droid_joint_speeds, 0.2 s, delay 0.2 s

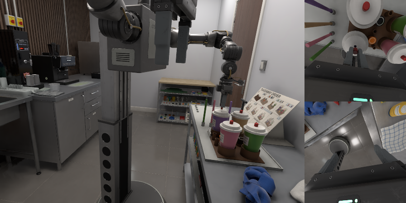R joints -9 125 11 117 -73 30 127, 372 -513 460, 0 0 -100, 0 -100 0, 110. L joints 94 25 -113 107 -69 -3 6, 483 185 207, 0 0 -100, 26 -97 0, 14. Torso joints 901. Base. Camera 462 -822 463, -37 89 -27, 92 39 5

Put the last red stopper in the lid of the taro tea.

[0.00, 0.00, 0.00, 0.01, 0.00, 0.00, 0.01, 0.00, -0.08, 0.00, -0.03, -0.06, 0.05, -0.07, -0.05, 0.96, 0.000, 0.000, 0.000, 0.00]
